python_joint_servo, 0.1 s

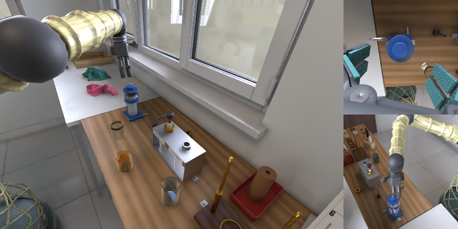R joints 123 47 64 90 108 88 76, 809 -313 268, 6 -3 -100, -61 -79 -2, 112. Torso joints 524. Camera 299 -979 572, 67 48 -56, 61 -79 4
arm.servo_j([2.151, 0.817, 1.124, 1.576, 1.892, 1.536, 1.327])
arm.gripper.move(0.112)
torso.move(0.524)

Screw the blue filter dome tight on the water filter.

arm.servo_j([2.188, 0.859, 1.130, 1.675, 1.823, 1.503, 1.249])
